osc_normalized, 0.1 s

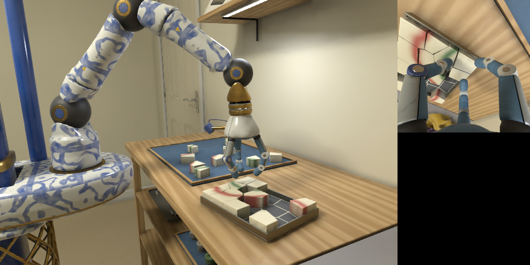R 458 -317 63, 2 -5 -100, 97 23 1, 47, tips 0 -31 146, 27 15 147, -27 16 146. Base. Camera 64 -911 310, 40 89 -19, 91 -42 -4

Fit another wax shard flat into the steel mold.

[-0.011, 0.118, 0.014, 0.003, 0.007, 0.038, 0.26, 0.000, 0.000, 0.000, 0.000, 0.000, 0.000, 0.000, 0.000, 0.000, 0.000, 0.000, 0.000]
